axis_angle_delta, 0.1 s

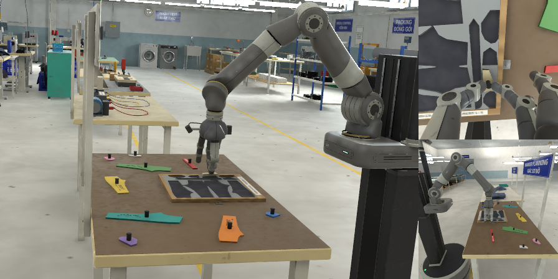R 583 -119 53, -1 -7 -100, -13 -99 7, 9, tips 0 -16 176, 30 95 176, 0 16 178, -30 95 176. Base. Camera 1218 1760 524, -31 -93 -19, -95 30 6

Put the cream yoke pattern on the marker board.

position: -0.1 -0.1 -0.3; rotation: -0.32 -0.95 0.01 0.7; gripper: 0.0; thumb: 0.0 0.5 -0.2; index: 0.0 0.0 0.0; middle: 0.0 -0.8 -0.3; ring: 0.0 0.0 0.0
base: 0.0 0.0 0.0
